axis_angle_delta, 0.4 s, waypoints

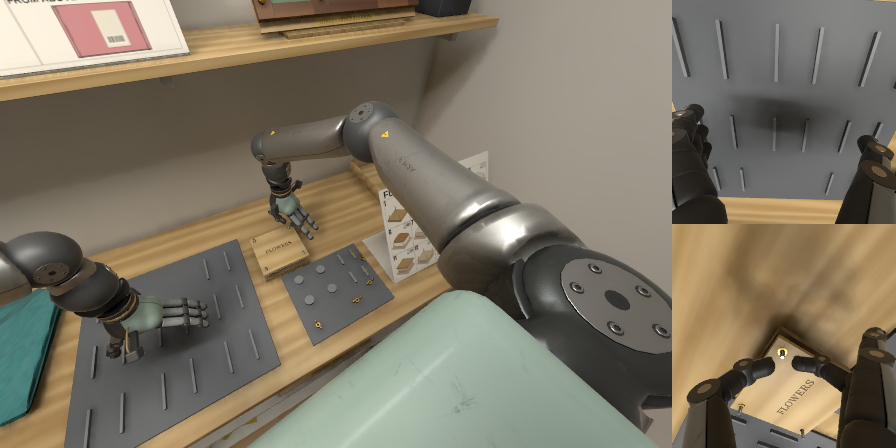R 664 -217 66, 0 0 -100, -84 -54 0, 16, tips 0 -18 129, 23 92 138, 0 16 131, -23 97 134. L 491 185 106, 0 1 -100, 12 99 1, 126, tips 0 92 134, 23 -90 136, 0 -90 136, -23 -90 137. Base. Head -34 49. Camera 122 -43 696, 54 -37 -75, -56 -83 0

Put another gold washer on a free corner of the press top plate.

right position: -3.9 -2.2 2.0; rotation: -0.01 0.00 -1.00 8.3; gripper: 2.0; thumb: 0.0 -0.1 0.0; index: 0.0 1.0 -0.8; middle: 0.0 0.2 0.0; ring: 0.0 0.6 -0.5
left position: 0.0 0.0 0.0; rotation: 0.32 0.59 0.74 0.2; thumb: 0.0 -0.1 0.1; index: 0.0 0.1 0.0; middle: 0.0 0.0 0.0; ring: 0.0 0.1 0.0
base: 0.0 0.0 0.0
head: 0.1 0.0
